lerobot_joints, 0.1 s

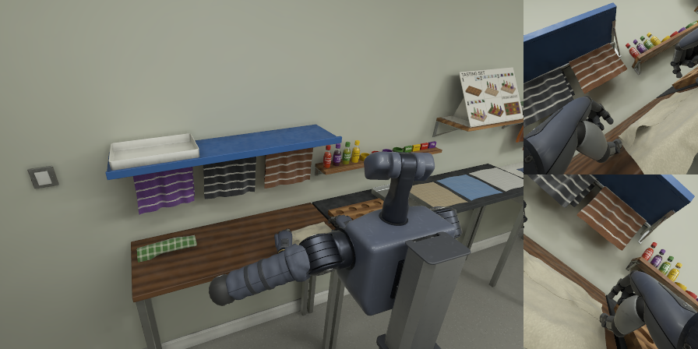R joints 53 45 -98 122 -40 -76 102, 518 -104 893, 73 10 -67, 66 10 74, 17, tips 15 24 124, 15 70 125, 7 44 74, -10 40 66, -21 39 59. L joints 34 58 -80 122 -61 -50 114, 502 136 896, 75 -31 -59, -56 18 -81, 18, tips 15 -24 124, 15 -70 125, 6 -44 74, -10 -40 66, -22 -39 59. Torso joints 683. Base. Camera -568 616 1816, 84 -29 -45, -32 -95 -1
{"right_j1.pos": 52.5, "right_j2.pos": 44.9, "right_j3.pos": -98.3, "right_j4.pos": 122.4, "right_j5.pos": -39.8, "right_j6.pos": -76.0, "right_j7.pos": 101.7, "right_grip.pos": 18, "right_thumb_x.pos": 14.9, "right_thumb_y.pos": 24.5, "right_thumb_z.pos": 124.1, "right_index_x.pos": 15.2, "right_index_y.pos": 69.8, "right_index_z.pos": 125.4, "right_middle_x.pos": 6.6, "right_middle_y.pos": 43.5, "right_middle_z.pos": 74.4, "right_ring_x.pos": -10.2, "right_ring_y.pos": 40.4, "right_ring_z.pos": 65.5, "right_little_x.pos": -21.4, "right_little_y.pos": 39.5, "right_little_z.pos": 59.3, "left_j1.pos": 34.0, "left_j2.pos": 58.2, "left_j3.pos": -80.3, "left_j4.pos": 121.9, "left_j5.pos": -61.3, "left_j6.pos": -49.6, "left_j7.pos": 114.4, "left_grip.pos": 19, "left_thumb_x.pos": 14.9, "left_thumb_y.pos": -23.8, "left_thumb_z.pos": 124.2, "left_index_x.pos": 15.3, "left_index_y.pos": -70.2, "left_index_z.pos": 125.0, "left_middle_x.pos": 6.5, "left_middle_y.pos": -43.9, "left_middle_z.pos": 74.5, "left_ring_x.pos": -9.9, "left_ring_y.pos": -39.9, "left_ring_z.pos": 66.0, "left_little_x.pos": -21.5, "left_little_y.pos": -39.4, "left_little_z.pos": 59.2, "t1.pos": 682.5, "forward.pos": 0.0, "left.pos": 0.0, "turn_left.pos": 0.0}

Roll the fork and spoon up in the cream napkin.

{"right_j1.pos": 52.7, "right_j2.pos": 45.3, "right_j3.pos": -99.6, "right_j4.pos": 125.5, "right_j5.pos": -40.2, "right_j6.pos": -78.6, "right_j7.pos": 100.7, "right_grip.pos": 26, "right_thumb_x.pos": 14.9, "right_thumb_y.pos": 19.1, "right_thumb_z.pos": 124.1, "right_index_x.pos": 15.3, "right_index_y.pos": 74.6, "right_index_z.pos": 125.4, "right_middle_x.pos": 6.5, "right_middle_y.pos": 43.5, "right_middle_z.pos": 73.6, "right_ring_x.pos": -10.2, "right_ring_y.pos": 40.4, "right_ring_z.pos": 66.3, "right_little_x.pos": -21.1, "right_little_y.pos": 39.5, "right_little_z.pos": 59.3, "left_j1.pos": 33.2, "left_j2.pos": 59.7, "left_j3.pos": -80.7, "left_j4.pos": 124.8, "left_j5.pos": -61.4, "left_j6.pos": -51.0, "left_j7.pos": 113.3, "left_grip.pos": 27, "left_thumb_x.pos": 14.9, "left_thumb_y.pos": -18.4, "left_thumb_z.pos": 124.2, "left_index_x.pos": 15.3, "left_index_y.pos": -75.0, "left_index_z.pos": 124.9, "left_middle_x.pos": 6.4, "left_middle_y.pos": -43.3, "left_middle_z.pos": 74.0, "left_ring_x.pos": -10.0, "left_ring_y.pos": -39.9, "left_ring_z.pos": 65.4, "left_little_x.pos": -21.3, "left_little_y.pos": -39.4, "left_little_z.pos": 59.3, "t1.pos": 682.1, "forward.pos": 0.0, "left.pos": 0.0, "turn_left.pos": 0.0}
